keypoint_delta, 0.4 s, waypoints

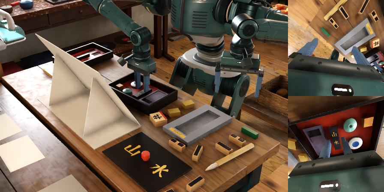R -22 698 1248, 0 100 0, -72 0 70, 34. L 277 576 995, 0 100 -1, -96 0 28, 110. Base. Camera 745, -1 51 86, 100 2 0

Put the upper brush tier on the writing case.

R462464548496500502503500496 L500500500 B500500500
